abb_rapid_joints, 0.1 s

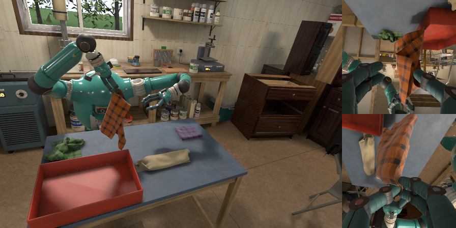R joints 139 45 -47 72 117 -106 -121, 478 18 354, -8 46 -88, -96 -27 -5, 0, tips 0 -6 142, 12 7 145, -12 6 144. L joints 117 106 -72 111 -14 61 22, 454 182 248, 3 -91 -41, 100 4 -1, 51, tips 0 34 145, 12 -35 146, -12 -35 146. Torso joints 321. Base. Camera 1330 -113 689, -79 40 -46, 40 91 11
T_ROB_R: MoveAbsJ [139.4,44.8,-47.1,71.7,117.5,-105.6,-120.8], vmax, fine, tool0;
T_ROB_R: g_MoveTo 0.0;
T_ROB_R: Set_thumb [0.0,-6.3,142.3];
T_ROB_R: Set_index [11.5,6.9,145.1];
T_ROB_R: Set_middle [-11.5,6.3,144.3];
T_ROB_L: MoveAbsJ [116.7,106.0,-72.1,110.7,-14.0,60.8,22.1], vmax, fine, tool0;
T_ROB_L: g_MoveTo 51.1;
T_ROB_L: Set_thumb [0.0,33.5,144.6];
T_ROB_L: Set_index [11.5,-34.7,146.1];
T_ROB_L: Set_middle [-11.5,-34.7,145.9];
Set_torso [321.5];
Set_base [0.0,0.0,0.0];

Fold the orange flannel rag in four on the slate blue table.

T_ROB_R: MoveAbsJ [140.0,44.7,-48.4,70.8,119.8,-106.0,-125.0], vmax, fine, tool0;
T_ROB_R: Set_thumb [0.0,9.2,133.7];
T_ROB_R: Set_index [11.5,-6.1,139.0];
T_ROB_R: Set_middle [-11.5,-6.3,138.4];
T_ROB_L: MoveAbsJ [118.7,101.5,-73.7,106.7,-11.7,63.5,19.7], vmax, fine, tool0;
T_ROB_L: g_MoveTo 44.3;
T_ROB_L: Set_thumb [0.0,31.1,144.8];
T_ROB_L: Set_index [11.5,-31.5,146.7];
T_ROB_L: Set_middle [-11.5,-31.5,146.5];
Set_base [0.0,0.2,0.0];
